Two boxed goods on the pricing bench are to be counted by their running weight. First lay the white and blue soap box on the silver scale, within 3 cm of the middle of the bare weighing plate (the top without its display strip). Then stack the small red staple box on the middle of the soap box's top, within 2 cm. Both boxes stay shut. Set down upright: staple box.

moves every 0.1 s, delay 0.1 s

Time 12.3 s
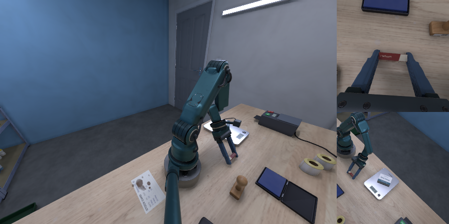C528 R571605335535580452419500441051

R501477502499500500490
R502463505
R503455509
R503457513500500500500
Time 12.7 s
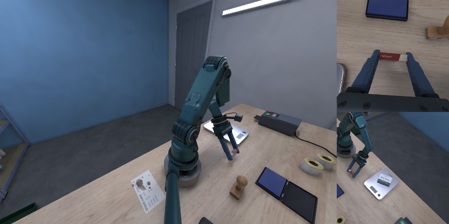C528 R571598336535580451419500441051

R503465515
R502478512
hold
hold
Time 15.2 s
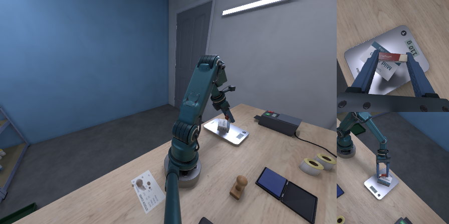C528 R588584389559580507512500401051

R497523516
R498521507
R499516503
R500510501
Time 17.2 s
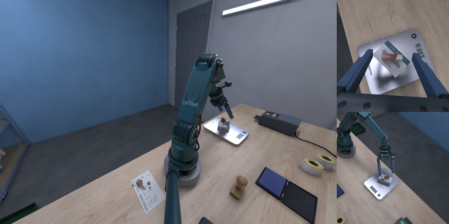C528 R585577394558580513522500402079

R495475499
hold
hold
R500498500
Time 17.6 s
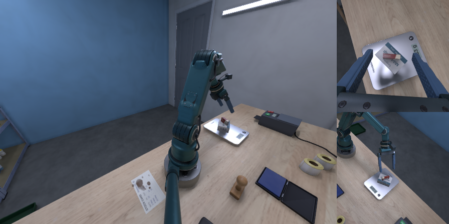C528 R583569393558580514522500402079

hold
hold
hold
hold
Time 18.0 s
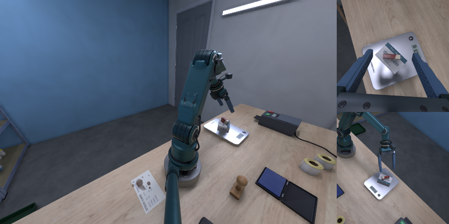C528 R583569393558580513522500402079

hold
hold
hold
hold
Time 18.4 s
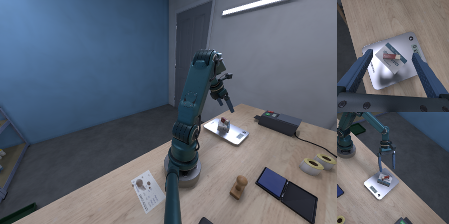C528 R583569393558580513522500402079

done
